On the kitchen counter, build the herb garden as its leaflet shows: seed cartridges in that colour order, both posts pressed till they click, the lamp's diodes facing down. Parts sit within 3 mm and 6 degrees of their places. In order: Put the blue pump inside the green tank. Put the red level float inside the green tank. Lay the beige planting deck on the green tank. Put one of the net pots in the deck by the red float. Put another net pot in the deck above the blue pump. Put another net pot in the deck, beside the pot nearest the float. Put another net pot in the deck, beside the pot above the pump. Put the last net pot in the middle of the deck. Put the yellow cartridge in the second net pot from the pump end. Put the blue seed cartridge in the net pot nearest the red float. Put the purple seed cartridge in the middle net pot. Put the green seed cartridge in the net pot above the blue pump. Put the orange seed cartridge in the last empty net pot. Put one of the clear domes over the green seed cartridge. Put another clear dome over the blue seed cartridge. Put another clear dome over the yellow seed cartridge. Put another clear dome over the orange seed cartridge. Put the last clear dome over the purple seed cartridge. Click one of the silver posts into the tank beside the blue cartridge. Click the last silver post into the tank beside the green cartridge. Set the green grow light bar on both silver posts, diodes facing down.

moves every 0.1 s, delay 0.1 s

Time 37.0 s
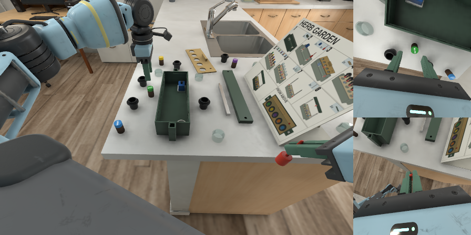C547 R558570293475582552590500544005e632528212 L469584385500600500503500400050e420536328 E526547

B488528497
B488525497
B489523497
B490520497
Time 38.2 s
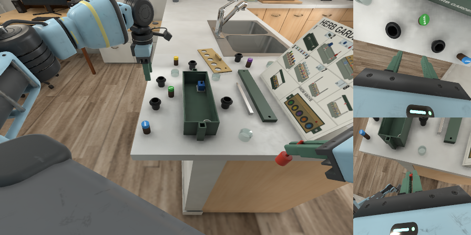C547 R558570293475582552590500544005e630528212 L469584385500600500503500400050e418536328 E526547

B500503498
B500504497
B500506496
B500508494
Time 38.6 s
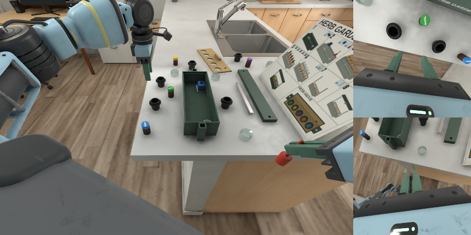C547 R558570293474582552590500544005e630528212 L469584385500600500503500400050e418536328 E526547

B500509493
B500510492
B500511491
B500513490
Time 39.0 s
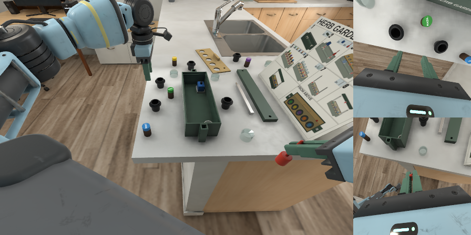C547 R558570293474582552590500544005e630528212 L469584385500600500503500400050e418536328 E526547

B500514489
B500515488
B500517487
B500518486
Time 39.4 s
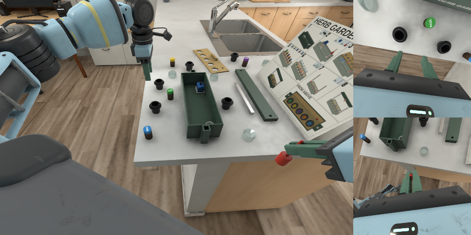C547 R558570293474582552590500544005e631528212 L469584385500600500503500400050e418536328 E526547

B500519485
B500521484
B500522482
B500523481
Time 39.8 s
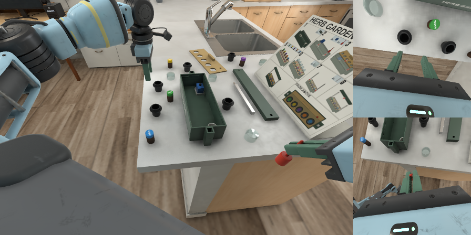C547 R558570293474582552590500544005e631528212 L469584385500600500503500400050e418536327 E526547

B501524481
B501526480
B500527479
B500528478
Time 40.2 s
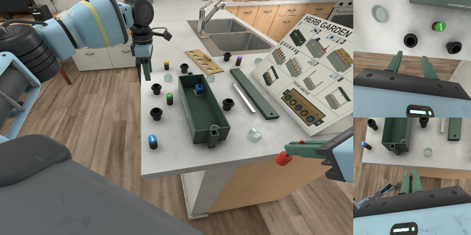C547 R558570293474582552590500544005e631528212 L469584385500600500503500400050e418535327 E526547

B500529478
B500530477
B501531476
B501531475
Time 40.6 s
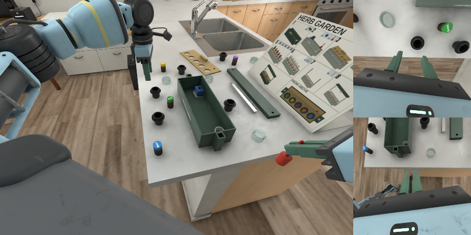C547 R558570293474582552590500544005e631528212 L469584385500600500503500400050e418536327 E526547

B501532474
B500534474
B500535473
B501535472
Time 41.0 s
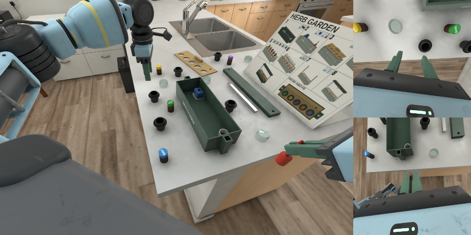C547 R558570293474582552590500544005e631528212 L469584385500600500503500400050e418535327 E526547

B501535472
B501536472
B501537471
B501538470
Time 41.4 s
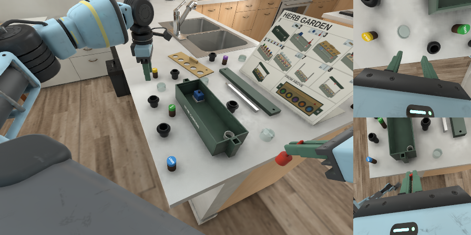C547 R558570293474582552590500544005e631528212 L469584385500600500503500400050e418535327 E526547

B500539470
B500539470
B501539469
B501539469
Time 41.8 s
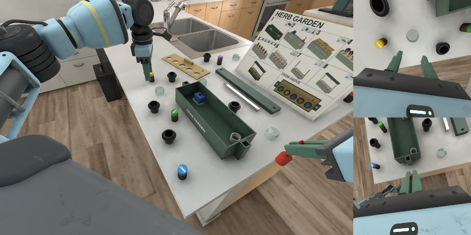C547 R558570293474582552590500544005e632528212 L469584385500600500503500400050e418536327 E526547

B501540468
B501540468
B501541468
B501541469
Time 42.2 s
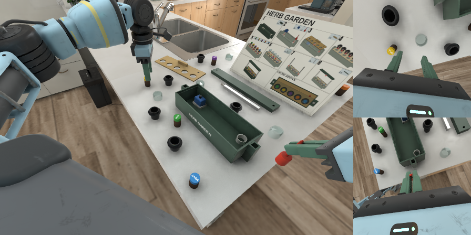C547 R558570293474582552590500544005e632528212 L469584385500600500503500400050e418536327 E526547

B501541468
B501541468
B501541468
B501541468
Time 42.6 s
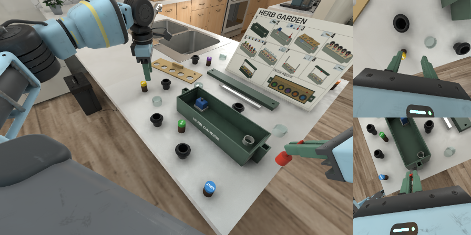C547 R558570293474582552590500544005e632528212 L469584385500600500503500400050e418536327 E526547

B501541468
B501541468
B501540468
B501540468
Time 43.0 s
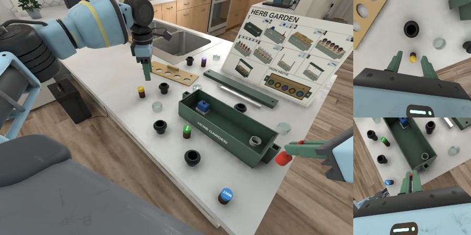C547 R558570293474582552590500544005e632528212 L469584385500600500503500400050e418536327 E526547

B501540468
B501540469
B501539469
B501539469
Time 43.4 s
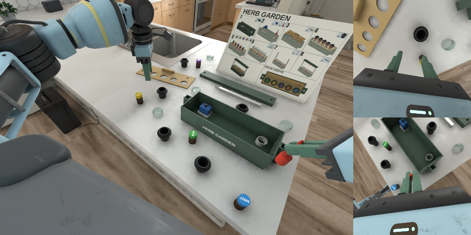C547 R558570293474582552590500544005e632528212 L469584385500600500503500400050e418536327 E526547

B501539470
B500538471
B500537471
B501537471
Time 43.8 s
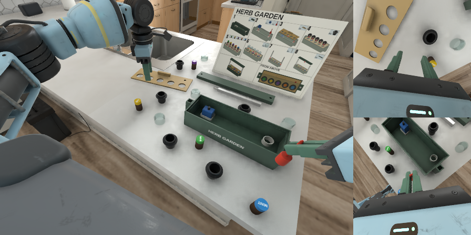C547 R558570293474582552590500544005e632528212 L469584385500600500503500400050e418535327 E526547

B501536471
B501535472
B501534473
B501534474
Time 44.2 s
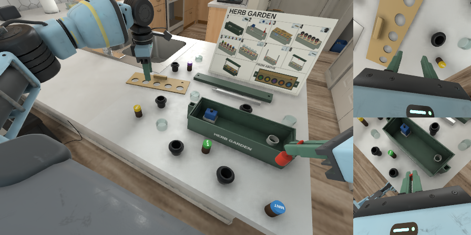C547 R558570293474582552590500544005e632528212 L469584385500600500503500400050e418535327 E526547

B500533474
B500532475
B500532475
B501531476
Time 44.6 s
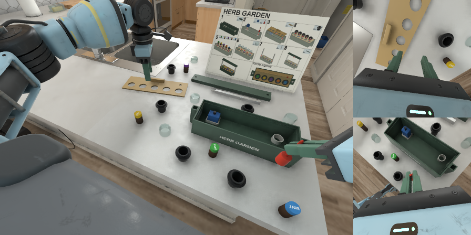C547 R558570293474582552590500544005e631528212 L469584385500600500503500400050e418536327 E526547

B501529477
B500528478
B500527479
B500526479
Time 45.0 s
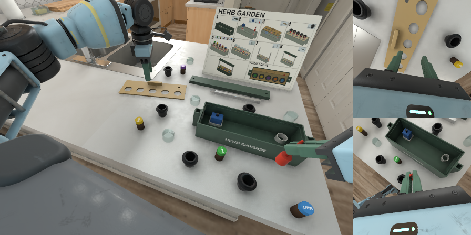C547 R558570293474582552590500544005e631528212 L469584385500600500503500400050e418535327 E526547

B500525480
B501524481
B501522483
B500521484
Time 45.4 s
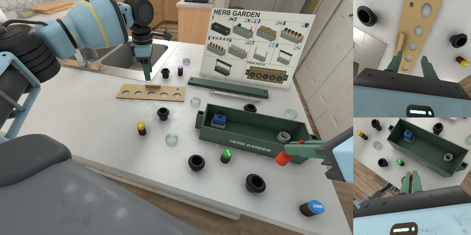C547 R558570293474582552590500544005e631528212 L469584385500600500503500400050e418536327 E526547

B500520484
B500519485
B500518486
B500516487
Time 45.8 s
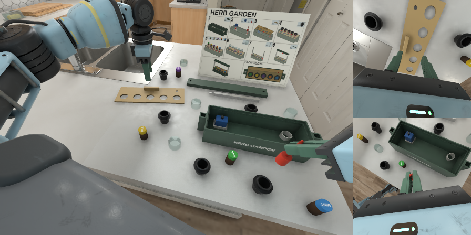C547 R558570293474582552590500544005e631528212 L469584385500600500503500400050e418535328 E526547

B500515488
B500513490
B500512491
B500511492
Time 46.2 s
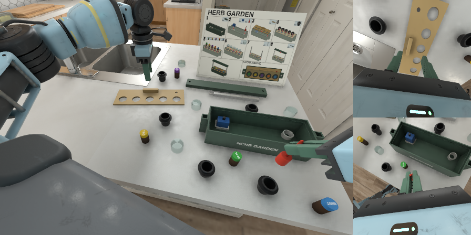C547 R558570293474582552590500544005e630528212 L469584385500600500503500400050e418536328 E526547

B500509493
B500508494
B500506495
B500505496
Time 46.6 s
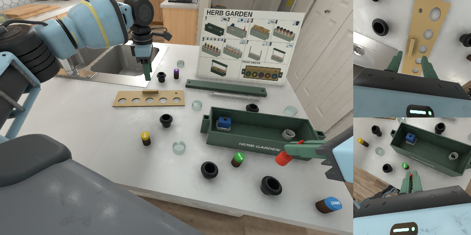C547 R558570293474582552590500544005e630528212 L469584385500600500503500400050e418536328 E526547

B500504497
hold
hold
hold
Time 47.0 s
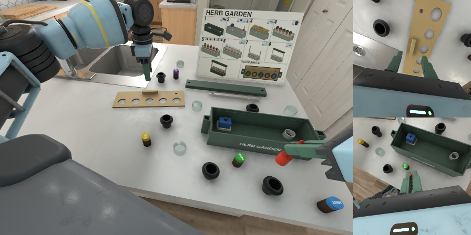C547 R558570293474582552590500544005e630528211 L469584385500600500503500400050e418535328 E526547

R508501507500504500500 L502502499500500497492
R516503516500508500500 L502506499500500493500
R525505525500512500500 L503510499500500489500
R532505533500516500500 L506512498500500485500
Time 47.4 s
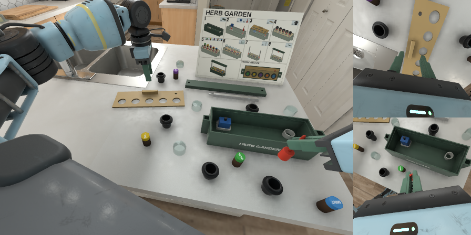C547 R563571297479582554593500536005e630528212 L470585385507600500503500400042e416537328 E526547

R536506536500518500500e496500513 L506514497501500483500
R537506536500519500500e496498513 L506515497501500484500
R537505535500519500500e495499515 L504516498500500488500
R537507535500518500500 L502515499500500492500
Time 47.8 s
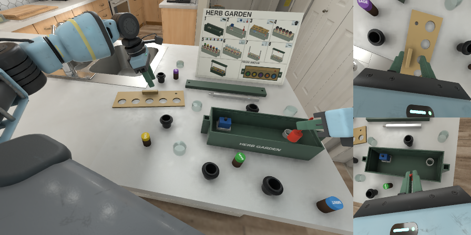C547 R578574313494582557599501510005e628529217 L472592383529596501503500400042e407543325 E526547

R536512535500518500500 L502508500
R534518532500517500500 L500503500
R523520522501512499500
R511521511501506499500e497505508
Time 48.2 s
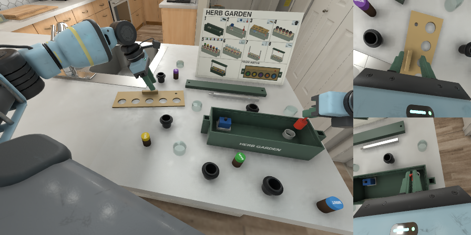C547 R593580327508582556599501485005e626531226 L473595383534594501503500400042e404546324 E526547

R503513503e499503503
R501504500
hold
hold
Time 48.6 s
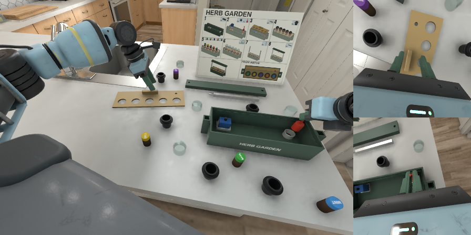C547 R595584328511582557598500482005e625533228 L473595383534594501503500400042e404546324 E526547

hold
R498503499 L499502500
R497506498499500500500 L497505501500499500500
R496508498 L494507502
R496508499 L493508502
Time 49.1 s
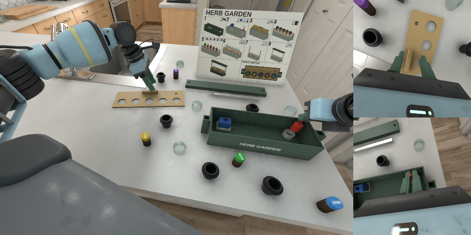C547 R594585328511582557598500482005e625534228 L472596383534594501503500400042e404546324 E526547

R497509499 L495510502
R499509500 L497511501
R500510500 L499512501
R500510500 L499513500
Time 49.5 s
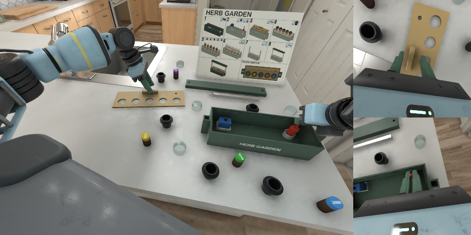C547 R593589328511582556598500482005e625535229 L470600384534594501504500400042e403548324 E526547

R500509499499500500500 L500511500
R500506499 L500507500
L500503500
R500502499 L500501500
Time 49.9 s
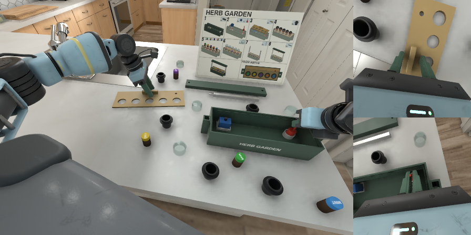C547 R593592328511582556598500482005e625537229 L470605384534594501504500400042e403550323 E526547

hold
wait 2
R500500499499500500513 L500500500500499499460
L500500500500499499460
L500500500500500500463
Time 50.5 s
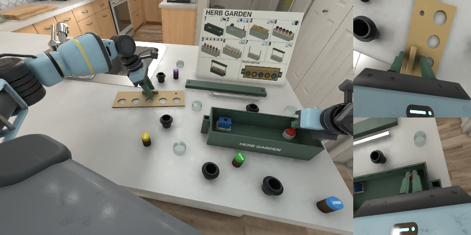C547 R593593328511582556598500482007e625537229 L470605384534594502504500400037e403550323 E526547

hold
L500500500
hold
R500496500 L500494500
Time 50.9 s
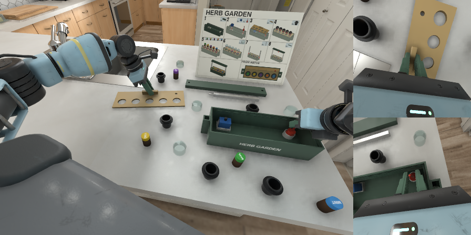C547 R593593328511582556598500482018e625537229 L470605384535594501504500400013e403550323 E526547

R500488500 L500484500
R500477498499500500500e499486499 L503469498e500485501
R499465495497500500500e498479498 L507457495499501500500e503480502
R498460490493500501500e497478499 L517454490
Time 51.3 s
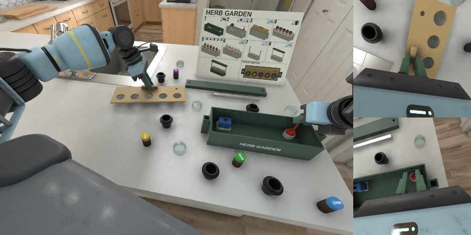C547 R593586327511583555598499482018e625534228 L471596384534594502504500400013e403547323 E526547

R497463483488500502500e496478500 L530463483500502500500
R496468478484500503500e495479502 L540476478500503500500
R495471477483500504500 L545487476500503500500
R495472477483500504500 L547492475500503500500
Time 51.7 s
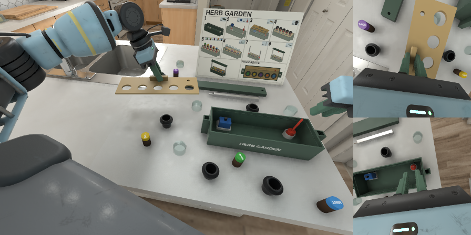C547 R592570319508592538598499482018e623525228 L485582376534594500501500400013e407541326 E526547

R495474477483499503500 L547497474499504500500
R496473477483499503500 L547496474499504500500e528495507
R496474476483500503500 L547496474500503500500e529494506
R496477479485500503500 L547496474500503500500e532495505
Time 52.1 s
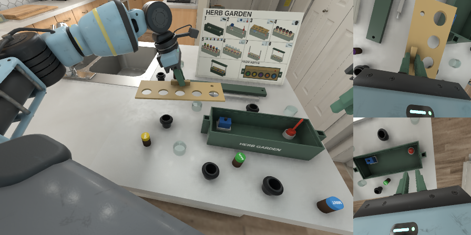C547 R589558309502599514598500483018e620518230 L505580365534594498496500400013e419539329 E526547

R497483485489500502500 L547496474500503500500e535496504
R499490491493500501500 L547496475500503500500e535496502
L548497474500504499500e538496501
R500499499 L548496474500504499500e540496499
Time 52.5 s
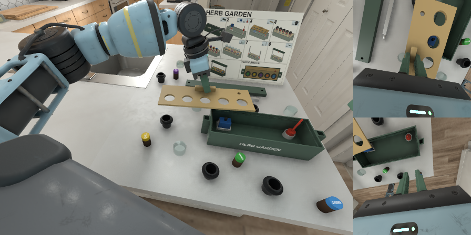C547 R588551303500600500598500483018e617514232 L526579354534594497491500400013e434537331 E526547

L547496474500503500500e540495496
L547496474500503500500
L547496475500503500500
L547498474500503500500
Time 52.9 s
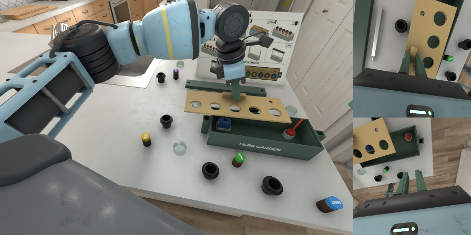C547 R588551303500600500598500483018e617514233 L547577343534594495486500401013e452535329 E526547

L546498474500503500500
L540501478500503500500e538496484
L529505484
L516506492500501499500
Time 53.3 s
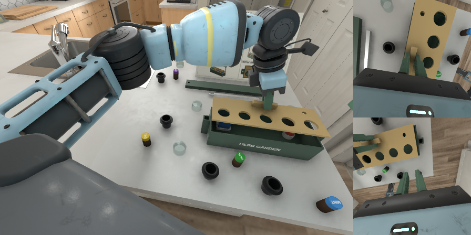C547 R588551303500600500598500482018e617514233 L566578333533594494482500402013e471535323 E526547

L505504497
hold
hold
L500499500
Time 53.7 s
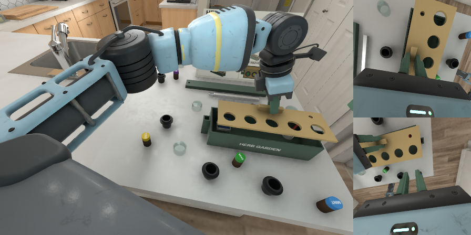C547 R588552303500600500598500482018e617514233 L569579331534594494481500402013e475536321 E526547

R500500500
hold
hold
L498500501
L497501501
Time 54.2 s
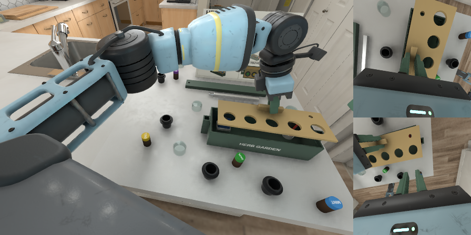C547 R588551303500600500598500482018e617514233 L569579331534594494481500402013e475536321 E526547

L496502502500499500500
L495503502
L495502502
L496503502
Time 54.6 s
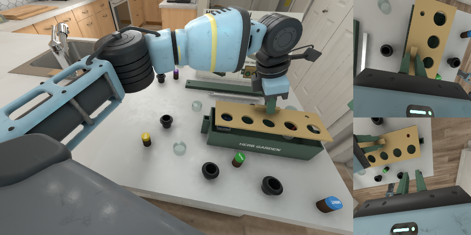C547 R588552303500600500598500482018e617514233 L567580332534594494482500402013e473536322 E526547

L498506501
L499510501
L500512500
L500512500
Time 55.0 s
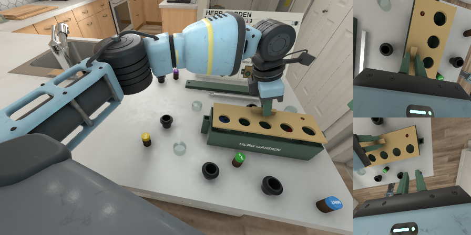C547 R588552303500600500598500482018e617514233 L566584333534594494482500402013e472538323 E526547

L500507500
hold
hold
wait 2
L500501500500499499500
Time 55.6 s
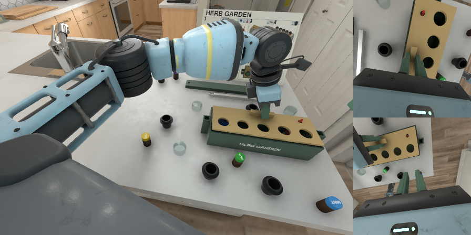C547 R588551303500600500598500482018e617514233 L566586333534594494482500402013e472540323 E526547

L500502500
L499503500
L499504500
L500506500
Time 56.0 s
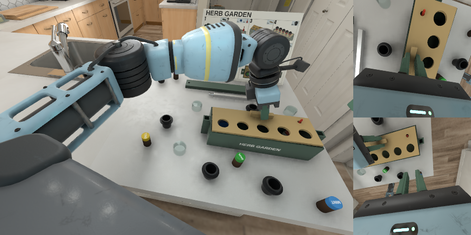C547 R588551303500600500598500482018e617514233 L566587333534594494483500401013e471540323 E526547

L500507500
L500508500
hold
hold
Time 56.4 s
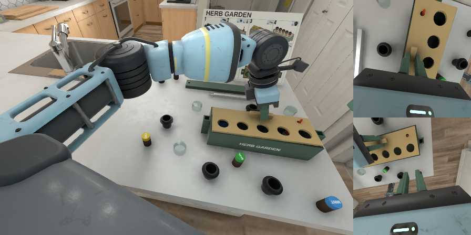C547 R588552303500600500598500482018e617514233 L566588333535593494483500401013e471541324 E526547

hold
hold
L500506500502501501500
L500504500503501501500
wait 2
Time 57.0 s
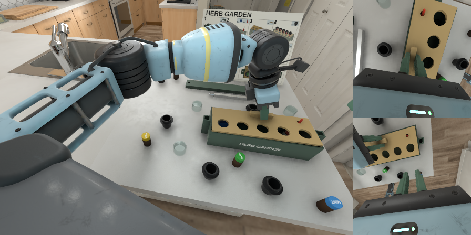C547 R588552303500600500598500482018e617514233 L566587333535594495483501402013e471541324 E526547

hold
hold
hold
hold
